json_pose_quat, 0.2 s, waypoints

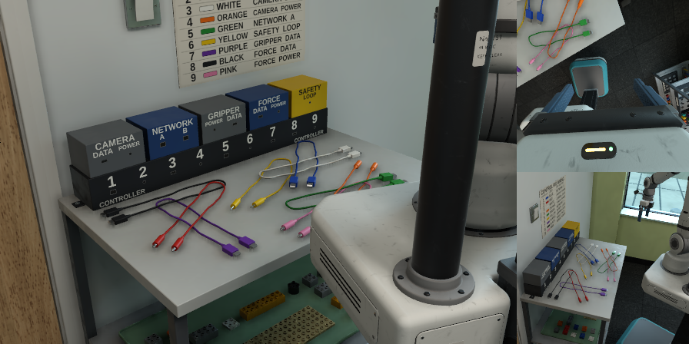R 382 -197 325, 0 0 -100, 0 -100 0, 110. Camera -541 491 574, 87 -26 -42, -29 -96 -2
{"arm": {"position": [0.382, -0.197, 0.325], "rotation": [0.000, 1.000, 0.000, 0.000], "gripper": 0.110}}

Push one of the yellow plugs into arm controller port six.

{"arm": {"gripper": 0.070}}
